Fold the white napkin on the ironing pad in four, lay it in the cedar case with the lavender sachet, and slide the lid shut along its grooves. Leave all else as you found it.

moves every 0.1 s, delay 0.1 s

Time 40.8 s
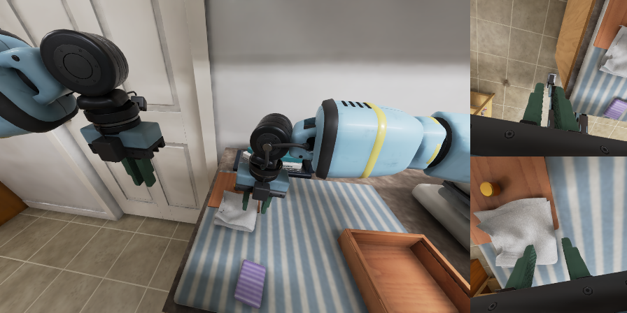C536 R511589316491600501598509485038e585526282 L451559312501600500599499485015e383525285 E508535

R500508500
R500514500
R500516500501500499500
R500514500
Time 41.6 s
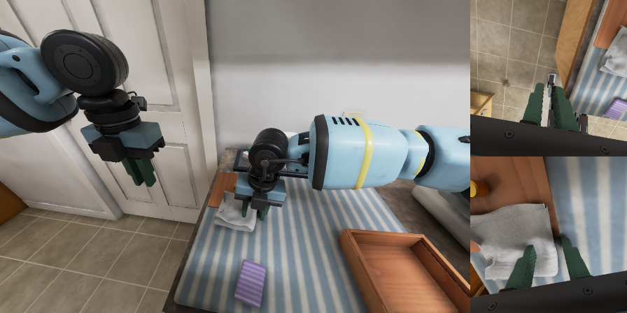C536 R511597316492600502598509485038e585529283 L451559312501600500599499485015e383525285 E508535

hold
R500504501
hold
R500504501500500500491
R498504501
R497503501499500499488
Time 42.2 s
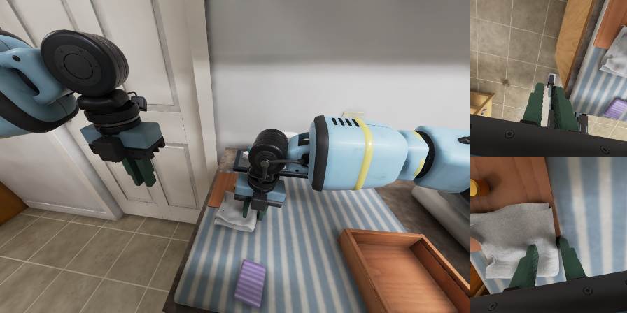C535 R511597316491600502598509485029e585530283 L451559312501600500599499485015e383525285 E508535

R496503502
R496504502500501500490
R495504502500501500500
R496503502500500499495
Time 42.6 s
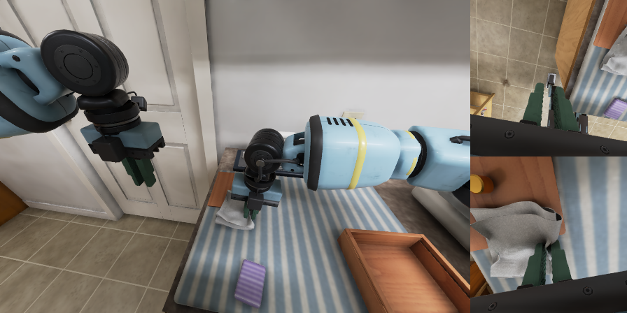C535 R509597317491600502598509485009e584530284 L451559312501600500599499485015e383525285 E508535

R495503502500500500495
R495504501
hold
hold
